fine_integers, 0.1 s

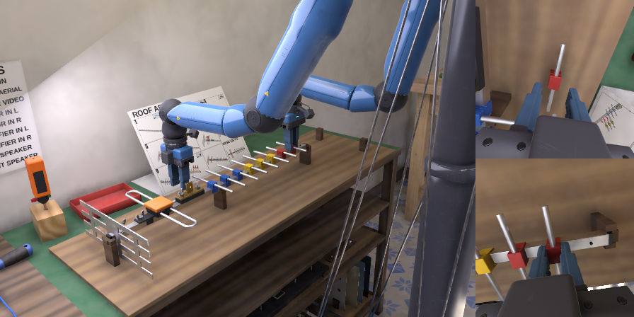R 467 -143 109, 0 0 -100, -1 -100 0, 19. L 572 268 87, 0 0 -100, 100 1 0, 36. Base. Camera -415 1012 666, 65 -66 -38, -72 -69 -4
46692,-14311,10860,31410,-151,-42,1925,57209,26803,8697,22060,22363,-33,3618,0,0,0

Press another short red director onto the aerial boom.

46711,-14308,10330,31409,-154,-34,22,57209,26803,8702,22059,22362,-32,3618,-1,5,0
